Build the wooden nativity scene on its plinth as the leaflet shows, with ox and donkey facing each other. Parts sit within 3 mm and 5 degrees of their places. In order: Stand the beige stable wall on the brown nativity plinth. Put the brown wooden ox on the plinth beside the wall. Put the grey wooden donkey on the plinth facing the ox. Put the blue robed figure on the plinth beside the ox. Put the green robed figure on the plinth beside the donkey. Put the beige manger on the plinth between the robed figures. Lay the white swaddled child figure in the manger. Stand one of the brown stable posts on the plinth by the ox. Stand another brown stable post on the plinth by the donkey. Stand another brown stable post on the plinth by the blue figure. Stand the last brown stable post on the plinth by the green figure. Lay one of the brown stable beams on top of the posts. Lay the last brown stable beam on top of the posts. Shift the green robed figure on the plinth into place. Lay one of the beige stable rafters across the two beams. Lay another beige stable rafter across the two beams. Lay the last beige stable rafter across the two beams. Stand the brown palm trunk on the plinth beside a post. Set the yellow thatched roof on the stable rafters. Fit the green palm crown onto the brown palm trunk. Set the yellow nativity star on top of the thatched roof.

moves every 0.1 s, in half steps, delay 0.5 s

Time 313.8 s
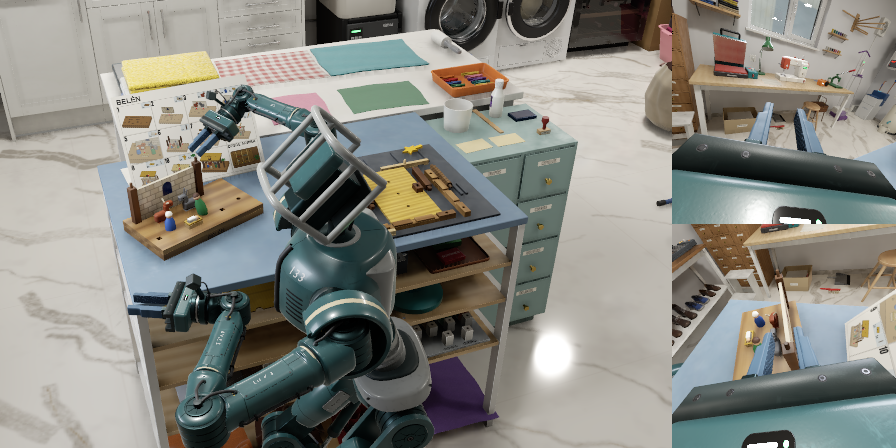C534 R400761734437547439431501572028e490739717 L393759564400499509509500600031e441762485

R582552475521456485500
R588560480525450486500
R590562489530446487500
R589560502530446489500
R583558514531446493500
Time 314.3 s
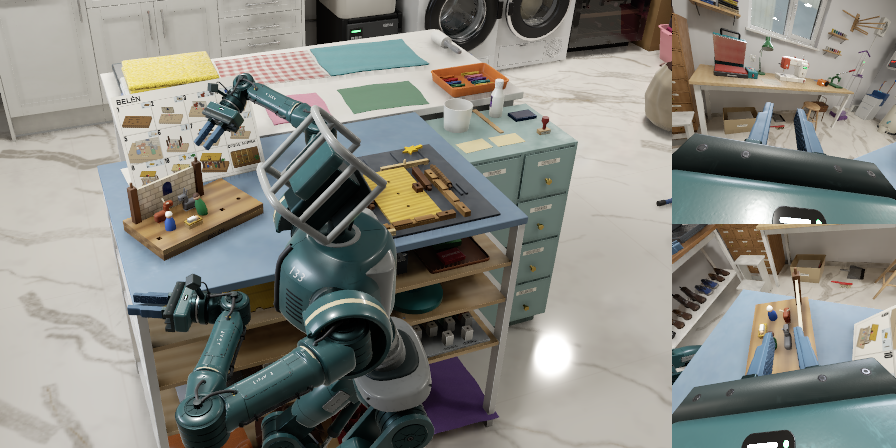C534 R410759730452557433419500559028e491736716 L393759564400499509509500600031e441762485

R577556521532446497500
R566550528533448499500
R553544533529454500500
R537532526521464501500
R523520517515476501500
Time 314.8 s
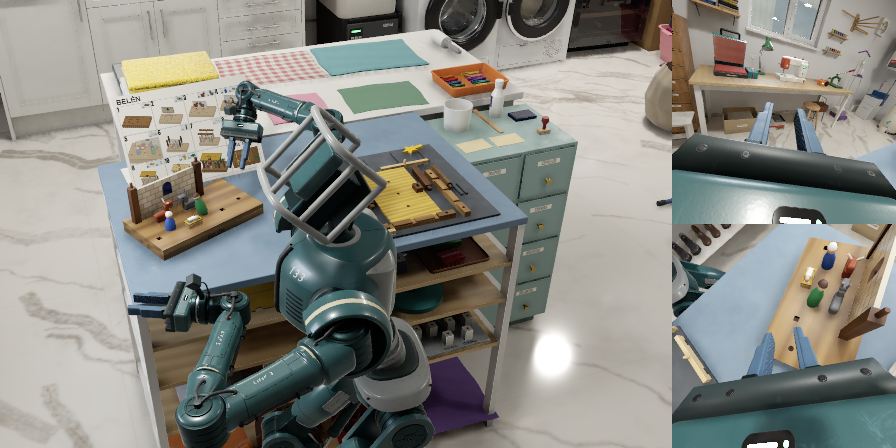C534 R434775729491578438401499513028e496733715 L393759564400499509509500600031e441762485

R511510510508488500500
R503504503
hold
hold
B499500500
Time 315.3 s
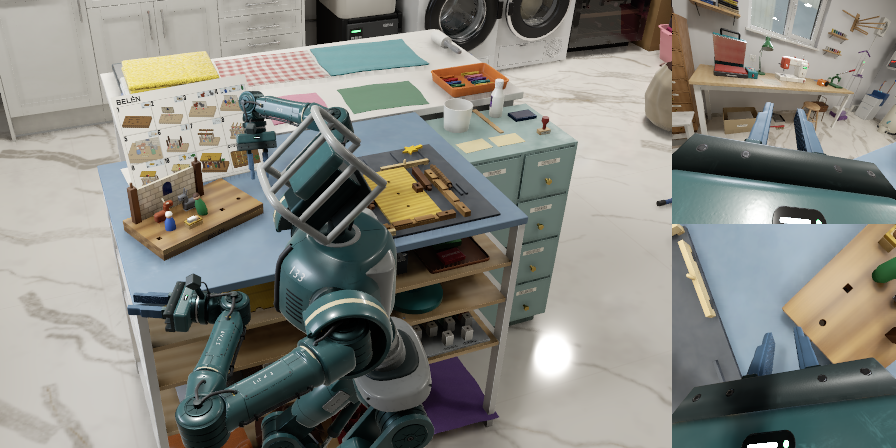C534 R446785736510590457403499477028e500732714 L393759564400499509509500600031e441762485

B495499500
B489498500
B480497501
B472496501
B464494501
B457493501
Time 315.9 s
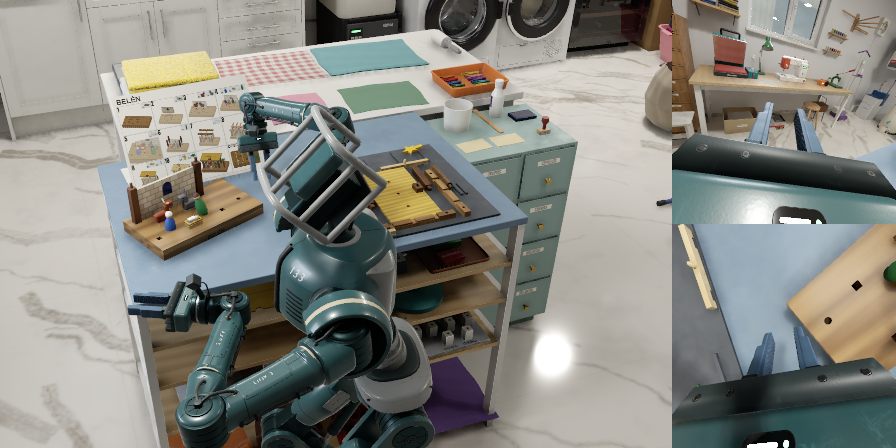C534 R448786737511591459403500474028e502731714 L393760564400500509509500600031e441762485

B451492501
B446492501
B441491502
B437490502
B434489502
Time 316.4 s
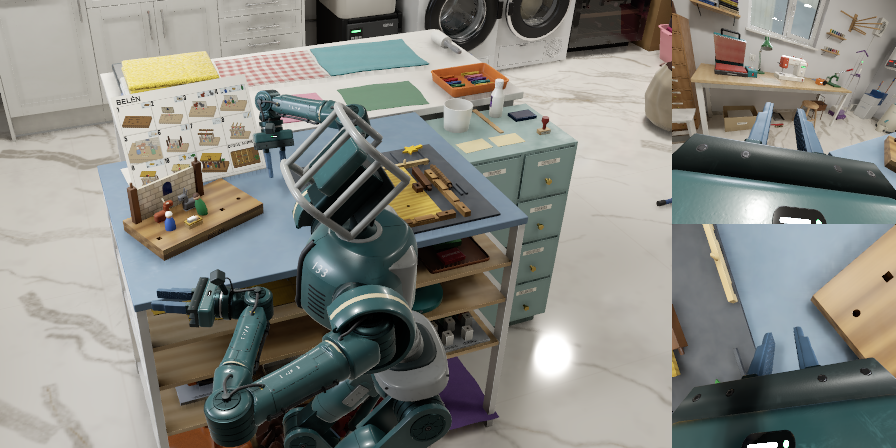C534 R460786741511591459404500474028e512731717 L407760569400500509509500600031e453762488

B432489502
B431489502
B431489502
B432489502
B435490502
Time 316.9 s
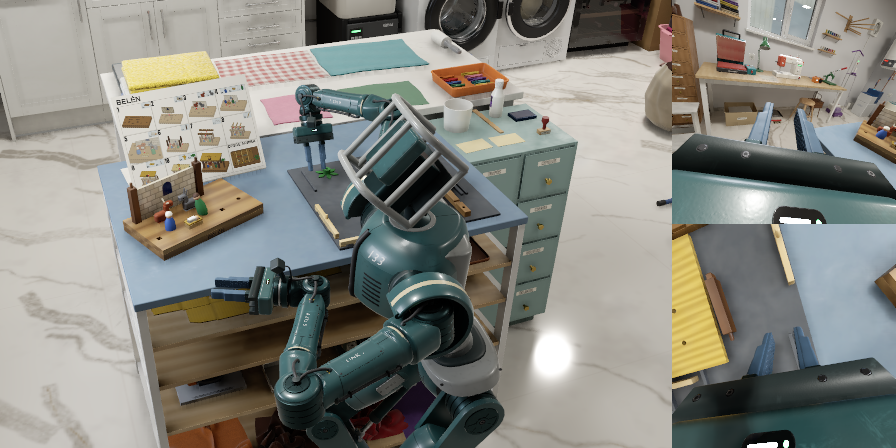C534 R490786751512591459404500473028e541731728 L438759578400499509509500600031e483762498

B438491501
B442491501
B446491502
B452492502
B459494501
